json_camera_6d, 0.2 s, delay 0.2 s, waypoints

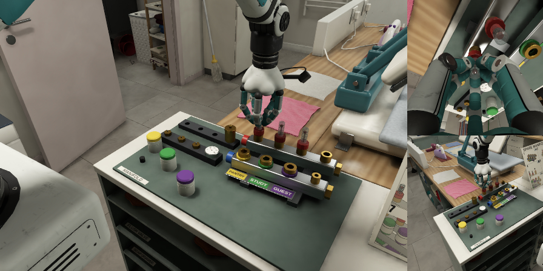R 148 -44 793, 3 83 56, -84 33 -44, 13, tips 0 -15 147, 14 -4 147, 8 12 147, -8 12 147, -14 -5 147. Base. Camera 538, -3 -83 -56
{"arm": {"position": [0.148, -0.044, 0.793], "rotation": [0.544, 0.459, -0.702, -0.839, 0.327, -0.435], "gripper": 0.013, "thumb": [0.000, -0.015, 0.147], "index": [0.014, -0.004, 0.147], "middle": [0.008, 0.012, 0.147], "ring": [-0.008, 0.012, 0.147], "little": [-0.014, -0.005, 0.147]}, "base": [0.000, 0.000, 0.000]}

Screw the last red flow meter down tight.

{"arm": {"position": [0.148, -0.041, 0.795], "rotation": [0.482, 0.480, -0.733, -0.876, 0.292, -0.385], "gripper": 0.004, "thumb": [0.000, 0.007, 0.132], "index": [-0.016, 0.005, 0.124], "middle": [-0.009, -0.013, 0.125], "ring": [0.009, -0.012, 0.125], "little": [0.012, 0.004, 0.126]}, "base": [0.000, 0.000, 0.000]}
